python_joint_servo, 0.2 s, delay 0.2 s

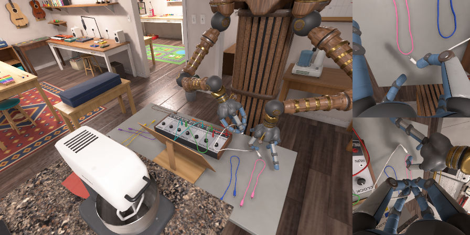R joints 33 42 -78 111 61 -81 19, 570 120 224, 0 58 -82, 71 58 41, 4, tips 0 -12 179, 11 0 178, 0 12 178, -14 0 179. L joints 66 64 -116 119 55 -82 -166, 498 240 72, -1 -1 -100, 66 -75 0, 44, tips 0 31 163, 146 0 158, 0 -32 163, -146 0 157. Torso joints 431. Base. Camera 1343 325 879, -62 -51 -59, -58 81 -9
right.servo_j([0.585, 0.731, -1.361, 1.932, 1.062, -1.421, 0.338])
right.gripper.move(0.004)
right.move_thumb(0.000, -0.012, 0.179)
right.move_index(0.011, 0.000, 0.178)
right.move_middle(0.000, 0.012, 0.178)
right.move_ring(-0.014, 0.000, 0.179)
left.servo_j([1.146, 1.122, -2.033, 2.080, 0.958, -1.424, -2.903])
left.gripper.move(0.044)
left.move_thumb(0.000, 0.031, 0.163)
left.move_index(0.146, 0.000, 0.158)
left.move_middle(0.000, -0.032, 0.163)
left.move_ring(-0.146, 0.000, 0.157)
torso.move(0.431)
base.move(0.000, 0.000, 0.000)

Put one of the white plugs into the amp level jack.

right.servo_j([0.585, 0.731, -1.361, 1.933, 1.062, -1.421, 0.338])
right.gripper.move(0.000)
right.move_thumb(-0.001, 0.017, 0.158)
right.move_index(-0.025, 0.001, 0.148)
right.move_middle(-0.004, -0.026, 0.149)
right.move_ring(0.028, -0.001, 0.145)
left.servo_j([1.143, 1.112, -2.057, 2.063, 0.927, -1.405, -2.906])
left.move_thumb(0.000, 0.031, 0.162)
left.move_middle(0.000, -0.033, 0.163)
left.move_ring(-0.146, 0.000, 0.158)
